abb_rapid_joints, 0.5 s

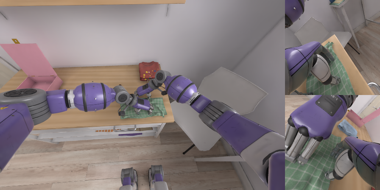R joints 64 22 -49 72 76 -67 -64, 503 -37 756, 0 3 -100, 2 100 3, 50, tips 15 14 124, 21 79 125, 4 79 126, -12 80 122. L joints 88 29 -101 94 84 -34 -33, 403 -36 756, 0 -3 -100, 2 100 -3, 51, tips 15 -13 124, 21 -79 125, 4 -79 125, -13 -80 122. Torso joints 436. Base. Head -5 55. Camera 154 -6 1309, 57 -5 -82, -9 -100 0
T_ROB_R: MoveAbsJ [64.4,22.2,-49.3,71.7,76.2,-66.9,-63.6], vmax, fine, tool0;
T_ROB_R: g_MoveTo 50.2;
T_ROB_R: Set_thumb [15.1,14.0,124.1];
T_ROB_R: Set_index [20.9,79.4,125.3];
T_ROB_R: Set_middle [4.2,79.1,125.6];
T_ROB_R: Set_ring [-12.3,79.6,121.8];
T_ROB_L: MoveAbsJ [87.6,28.8,-100.5,93.6,83.9,-33.5,-33.0], vmax, fine, tool0;
T_ROB_L: g_MoveTo 51.1;
T_ROB_L: Set_thumb [15.0,-13.3,124.1];
T_ROB_L: Set_index [21.0,-79.3,125.4];
T_ROB_L: Set_middle [3.9,-79.5,125.3];
T_ROB_L: Set_ring [-12.6,-80.0,121.8];
Set_torso [436.4];
Set_base [0.0,0.0,0.0];
Set_head [-4.9,55.1];

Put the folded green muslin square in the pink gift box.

T_ROB_R: MoveAbsJ [64.3,22.0,-49.2,71.1,76.5,-66.6,-64.2], vmax, fine, tool0;
T_ROB_R: g_MoveTo 27.8;
T_ROB_R: Set_thumb [15.2,19.0,124.1];
T_ROB_R: Set_index [20.9,72.1,125.3];
T_ROB_R: Set_middle [4.2,71.7,125.2];
T_ROB_R: Set_ring [-12.3,72.3,121.9];
T_ROB_L: MoveAbsJ [87.2,28.8,-100.5,93.1,84.4,-33.3,-34.0], vmax, fine, tool0;
T_ROB_L: g_MoveTo 29.9;
T_ROB_L: Set_thumb [15.1,-18.3,124.1];
T_ROB_L: Set_index [21.0,-72.0,125.5];
T_ROB_L: Set_middle [3.9,-72.1,125.3];
T_ROB_L: Set_ring [-12.6,-72.7,121.8];
Set_base [0.1,-0.1,0.0];
